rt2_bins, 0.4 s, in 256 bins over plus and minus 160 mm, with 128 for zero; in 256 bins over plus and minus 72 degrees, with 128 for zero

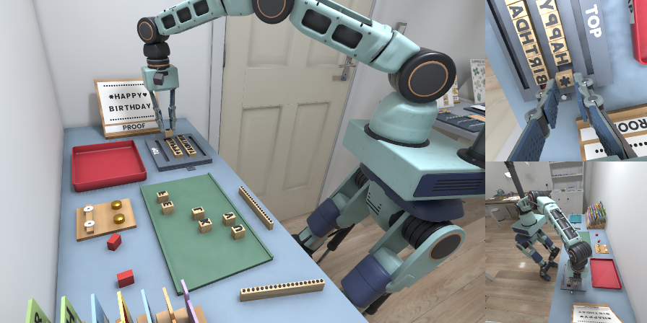R 599 -327 71, -8 -1 -100, 95 29 -8, 23. Base. Camera 546 547 427, -21 -85 -48, -98 19 9

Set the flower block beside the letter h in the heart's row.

0 128 131 125 127 128 129 231 128 128 128
